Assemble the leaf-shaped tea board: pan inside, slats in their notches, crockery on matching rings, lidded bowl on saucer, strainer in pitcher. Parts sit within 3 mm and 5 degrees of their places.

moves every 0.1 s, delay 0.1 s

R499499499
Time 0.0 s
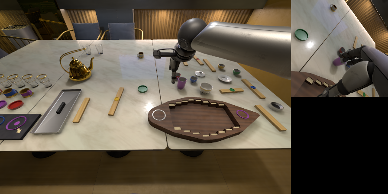C545 R527567351500600500510500599081t513490603i518589604m503590605r489590602e566521264 E506545

R499500499
hold
R499500500e501495501
Re501491501
R499500500e501487502
Re501485502
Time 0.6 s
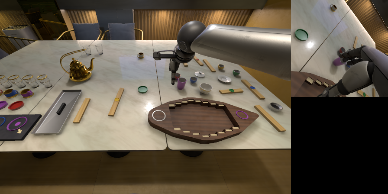C545 R527568351500600500510500599081t513490603i518589604m503590605r489590602e566522264 E506545

Re501482502
Re501480503
Re501478504
Re501476505
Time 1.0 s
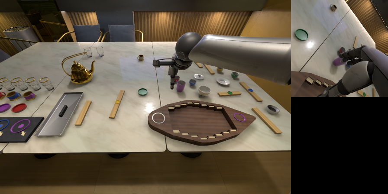C545 R527575351500600500510500599081t513490603i518589604m503590605r489590602e566523264 E506545

Re500475505
Re499475506
Re498475506
Re498475506
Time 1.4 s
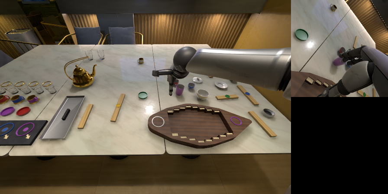C545 R527584351500600500510500599081t513490603i518589604m503590605r489590602e566524266 E506545

Re497475507
Re497475507
Re496475508
Re496477508
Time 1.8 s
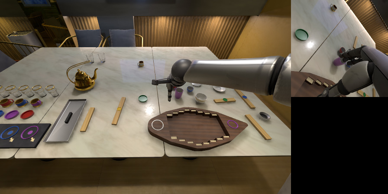C545 R527593351500600500510500599081t513490603i518589604m503590605r489590602e565525268 E506545

Re496480507
R499499499e497483506
Re497486505
hold
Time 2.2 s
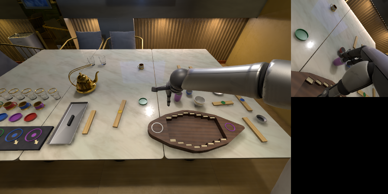C545 R527600351500600500510500599081t513490603i518589604m503590605r489590602e564526270 E506545

Re498492503
hold
hold
hold
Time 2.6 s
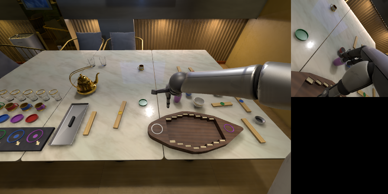C545 R527603351500600500510500599081t513490603i518589604m503590605r489590602e564526271 E506545

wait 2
E488506
E463519
E436532
E423539
